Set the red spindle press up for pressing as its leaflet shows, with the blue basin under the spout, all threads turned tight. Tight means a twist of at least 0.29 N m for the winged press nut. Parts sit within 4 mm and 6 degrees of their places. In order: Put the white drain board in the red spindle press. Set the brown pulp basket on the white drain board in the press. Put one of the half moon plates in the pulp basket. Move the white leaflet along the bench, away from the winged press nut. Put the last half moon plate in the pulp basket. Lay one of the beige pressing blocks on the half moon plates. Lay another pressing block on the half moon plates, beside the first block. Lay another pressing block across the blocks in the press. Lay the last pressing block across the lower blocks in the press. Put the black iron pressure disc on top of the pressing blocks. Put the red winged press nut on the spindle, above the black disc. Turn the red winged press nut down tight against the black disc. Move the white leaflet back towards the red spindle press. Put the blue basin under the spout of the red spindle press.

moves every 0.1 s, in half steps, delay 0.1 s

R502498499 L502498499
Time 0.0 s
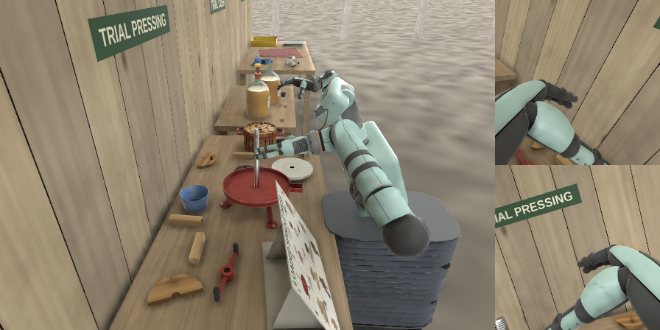C529 R541596578440533427420470552081t513490603i518589604m503590605e604639649 L512598456431534564568500574081t513510603i518411604m503411605e582617383

E509497
E527489
R504496499 E544482
E547481
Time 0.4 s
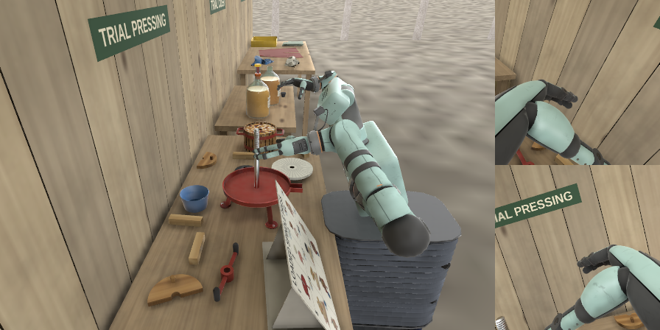C529 R541596578440533427420470552081t513490603i518589604m503590605e604639649 L512599456431534564568500574081t513510603i518411604m503411605e582617383

hold
hold
hold
hold
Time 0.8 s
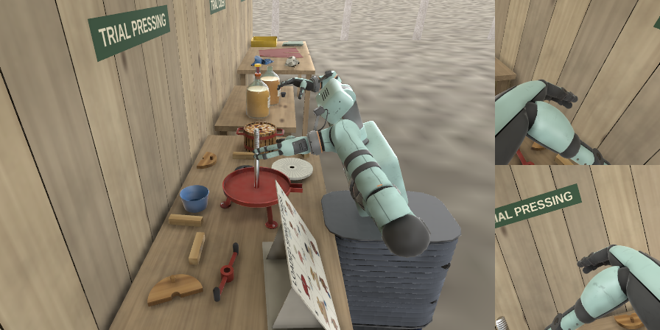C529 R541596577440533427420470552081t513490603i518589604m503590605e604639649 L512599456431534564568500574081t513510603i518411604m503411605e582617383

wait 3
R504494500 L504492500
R508480499500500502500e510484499 L508478499500500502500e496490500
R510462499e522464498 L510460499e498474500
R510448499500500502500e524450497 L512446499500500502500e498460502
